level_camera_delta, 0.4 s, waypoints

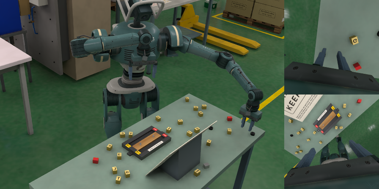R 44 794 1478, 0 100 0, -96 0 -27, 110. L 647 1103 1512, -1 100 -1, -72 -1 69, 36. Base. Camera 1163, 3 52 85, 100 -6 0

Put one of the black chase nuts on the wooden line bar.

R500500500 L550508510500500499500 B500500500
